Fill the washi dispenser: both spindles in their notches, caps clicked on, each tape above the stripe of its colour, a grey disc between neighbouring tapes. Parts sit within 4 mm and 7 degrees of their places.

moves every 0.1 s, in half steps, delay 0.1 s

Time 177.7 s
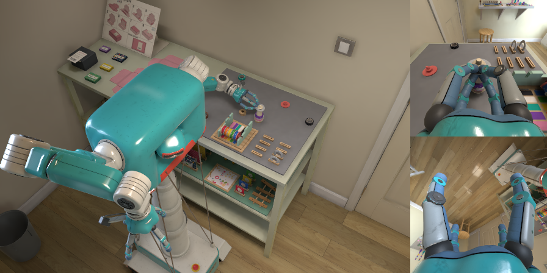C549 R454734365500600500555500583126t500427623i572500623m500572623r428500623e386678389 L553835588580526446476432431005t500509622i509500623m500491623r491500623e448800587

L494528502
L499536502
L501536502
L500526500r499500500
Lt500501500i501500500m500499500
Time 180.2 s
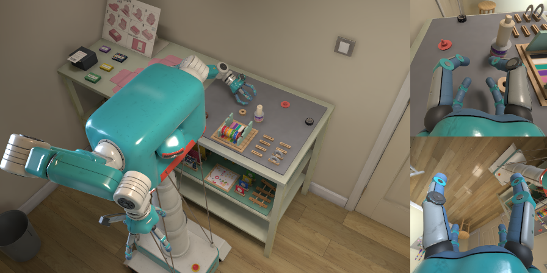C549 R454734365500600500555500583126t500427623i572500623m500572623r428500623e386678389 L548843612570550449483442420050t500532623i531500623m500469623r469500623e455792601

L504502582530510525500
L503504578530510525500
L502504572530508525500
L498506569530508525500
L498506567530508525500
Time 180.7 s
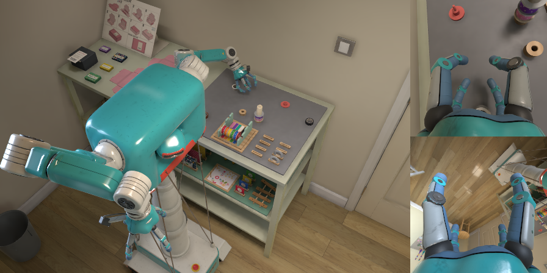C549 R454734365500600500555500583126t500427623i572500623m500572623r428500623e386678389 L549845634551577461487462408053t500533623i533500623m500467623r467500623e468779614

L497506565527508524500
L495506564528508525500
L492508560530508525500
L489506559530506525500
L485504558528506527500
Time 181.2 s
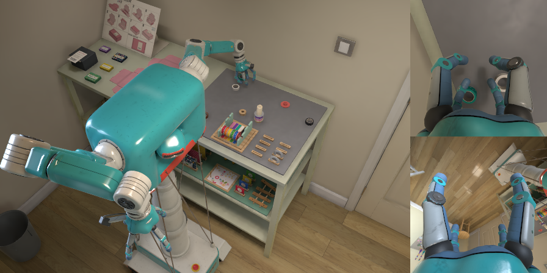C549 R454734365500600500555500583126t500427623i572500623m500572623r428500623e386678389 L547848652528594481486484402053t500533623i533500623m500467623r467500623e481771619

L485500556526506526500
L484500554525504524500
L487500543520502521500
L491498527514502515500
L494498514
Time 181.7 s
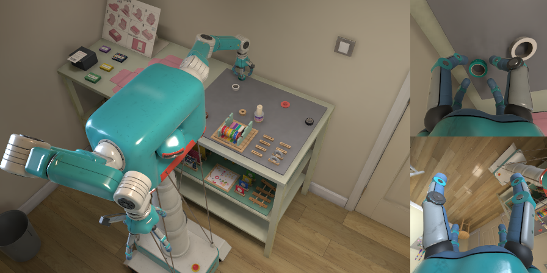C549 R454734365500600500555500583126t500427623i572500623m500572623r428500623e386678389 L542849667505600502483503402053t500533623i533500623m500467623r467500623e492766620

hold
L500498500500500500500
L500498500
hold
hold
hold
